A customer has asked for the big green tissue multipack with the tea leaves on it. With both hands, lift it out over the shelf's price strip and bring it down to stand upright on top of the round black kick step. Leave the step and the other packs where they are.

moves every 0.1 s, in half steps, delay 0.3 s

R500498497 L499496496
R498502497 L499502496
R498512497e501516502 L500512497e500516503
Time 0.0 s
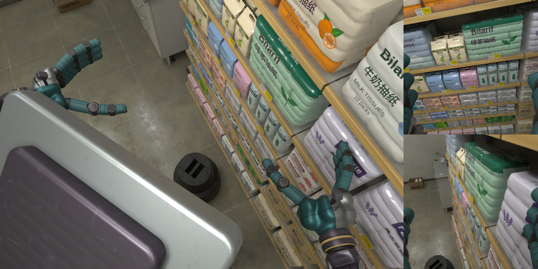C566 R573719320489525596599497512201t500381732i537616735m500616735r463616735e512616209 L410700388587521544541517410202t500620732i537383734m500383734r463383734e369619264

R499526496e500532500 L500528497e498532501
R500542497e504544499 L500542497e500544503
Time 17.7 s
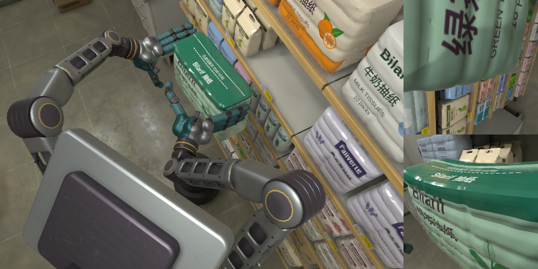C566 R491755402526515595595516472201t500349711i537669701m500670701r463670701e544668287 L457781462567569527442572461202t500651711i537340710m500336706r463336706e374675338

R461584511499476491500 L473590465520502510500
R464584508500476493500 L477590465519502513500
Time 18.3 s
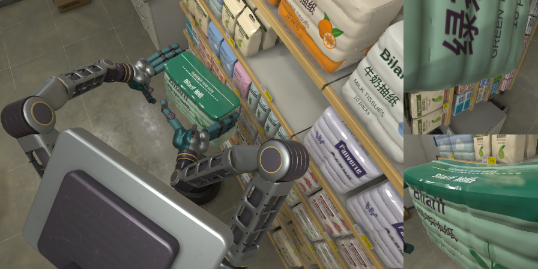C566 R483786403514514598597516484201t500349711i537669702m500670701r463670701e546694315 L442812459563569535447572455202t500651711i537340709m500336706r463336706e364684342

R471586501501476492500 L490592458519502513500
R473588500501476492500 L491592457517504513500
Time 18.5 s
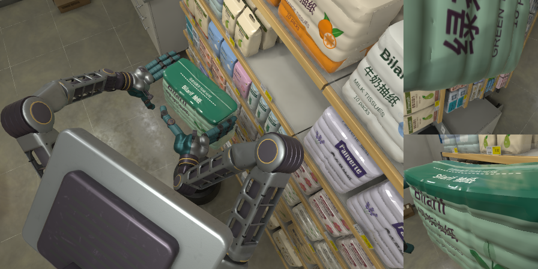C566 R481797403510514599598516488201t500349711i537669702m500670701r463670701e546704322 L438823457562569538449572453202t500651711i537340710m500336706r463336706e359689344

R476584500501478492500 L495590459517504513500
R477582502501478492500 L498586460518504512500
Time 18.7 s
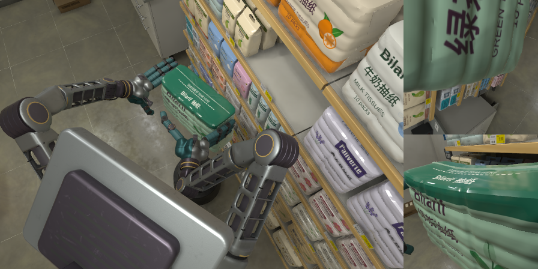C566 R480808402507514599598516491201t500349711i537669702m500670701r463670701e547714328 L434834455560569540450571451202t500651711i537339709m500336706r463336706e352695346

R478578501501478492500 L500584458518504512500
R477578499501478492500 L500582458519504513500
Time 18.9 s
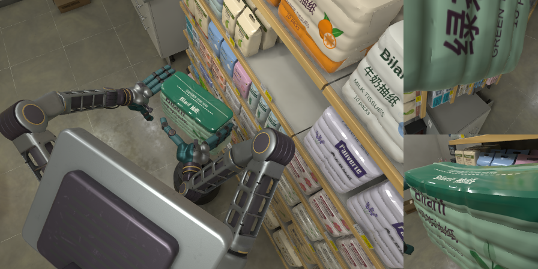C566 R479819401503514599599516495201t500349711i537669702m500670701r463670701e547725332 L431845452558570542452571449202t500651711i537339709m500336706r463336706e345703347

R476580497501478492500 L501586457518504514500
R479586498500478490500e487552517 L502590454517504513500
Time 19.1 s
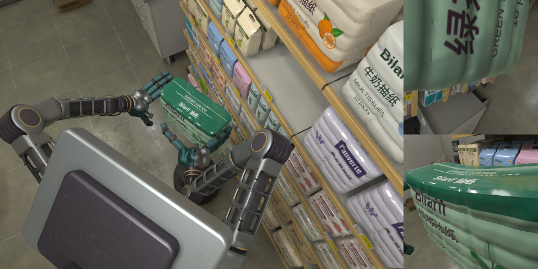C566 R478829400500514599599516498201t500349711i537669702m500670701r463670701e547734335 L428855450557570544454571447202t500651711i537339709m500336706r463336706e335715347

R480588497501478492500e484550516 L503594453518504512500
R480588497501476492500 L505596452518504512500
